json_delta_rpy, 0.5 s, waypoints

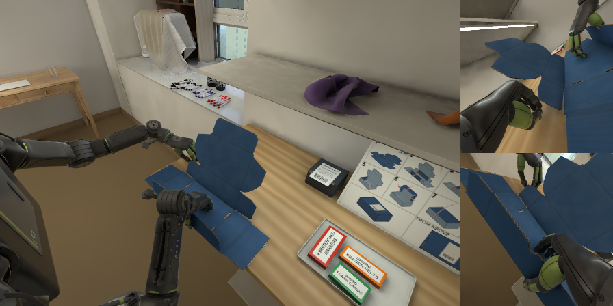R 447 -45 887, 2 -3 -100, 88 47 1, 67, tips 15 6 125, 21 87 125, 4 89 125, -13 83 121, -27 85 109. L 593 196 899, 22 -43 -88, -41 78 -48, 0, tips 16 -43 121, 20 -56 124, 4 -59 124, -13 -63 122, -28 -65 109. Base. Camera 229 -463 1518, 53 59 -61, 75 -66 1

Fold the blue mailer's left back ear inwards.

{"right": {"position": {"x": -2.4, "y": -2.1, "z": -12.4}, "rotation": {"roll": -1.4, "pitch": 2.1, "yaw": -0.1}, "grip": 0.68, "thumb": {"thumb_x": -0.1, "thumb_y": -0.5, "thumb_z": -1.0}, "index": {"index_x": 0.0, "index_y": -1.0, "index_z": 1.0}, "middle": {"middle_x": 0.1, "middle_y": -2.4, "middle_z": 0.3}, "ring": {"ring_x": 0.0, "ring_y": 0.1, "ring_z": 0.0}}, "left": {"position": {"x": 0.6, "y": 0.4, "z": -0.9}, "rotation": {"roll": 0.0, "pitch": 0.1, "yaw": 0.1}, "grip": 0.17, "thumb": {"thumb_x": -1.2, "thumb_y": 11.9, "thumb_z": 4.3}, "index": {"index_x": 0.5, "index_y": -7.0, "index_z": 2.3}, "middle": {"middle_x": -0.6, "middle_y": -2.9, "middle_z": 2.0}, "ring": {"ring_x": 0.0, "ring_y": 0.1, "ring_z": 0.0}, "little": {"little_x": 0.1, "little_y": 0.1, "little_z": 0.0}}, "base": {"forward": -1.1, "left": 0.4, "turn_left": 0.0}}
